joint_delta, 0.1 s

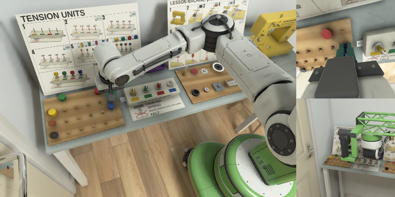R joints 97 84 -104 108 80 -79 100, 654 -399 22, 0 0 -100, -100 -5 0, 12. Torso joints 368. Base. Camera 722 42 704, -26 -49 -83, -95 30 12

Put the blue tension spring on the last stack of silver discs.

R501505508504507494500497 B500500500
